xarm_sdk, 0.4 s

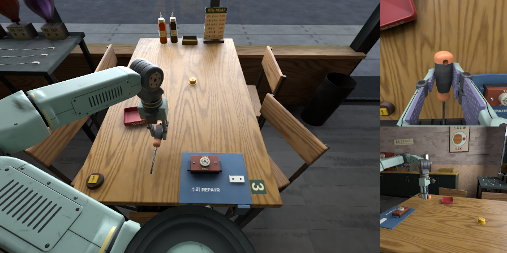R 640 116 80, 0 0 -100, -6 -100 0, 32. Base. Head 0 50. Camera 233 0 597, 64 0 -77, 0 -100 0
arm.set_servo_cartesian([640.0, 115.8, 80.1, -180.0, -0.1, -3.5])
arm.set_gripper_position(224)
base.move(0.0, 0.0, 0.0)
head.move(0.0, 50.0)

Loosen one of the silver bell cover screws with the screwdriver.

arm.set_servo_cartesian([629.7, 115.2, 107.6, -184.1, 0.6, -35.3])
arm.set_gripper_position(0)
